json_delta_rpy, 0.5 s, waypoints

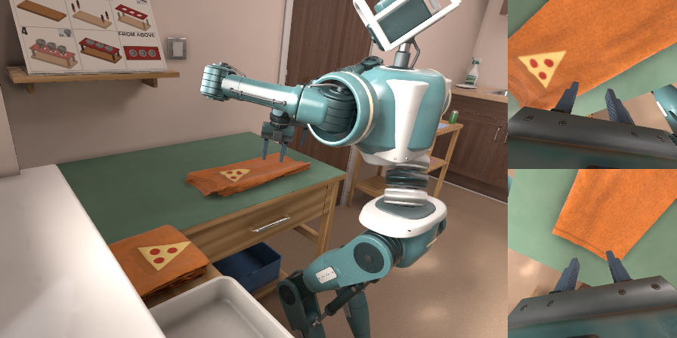R 449 -89 94, 6 3 -100, 67 74 6, 50. L 365 111 93, 7 5 -100, -67 -74 -8, 50. Base. Camera -426 892 516, 69 -61 -39, -64 -77 7

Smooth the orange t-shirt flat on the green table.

{"right": {"position": {"x": 56.5, "y": 67.7, "z": -14.4}, "rotation": {"roll": -1.5, "pitch": 2.6, "yaw": 32.4}}, "left": {"position": {"x": 7.1, "y": -87.1, "z": -14.4}, "rotation": {"roll": -2.2, "pitch": 2.3, "yaw": 32.4}}}
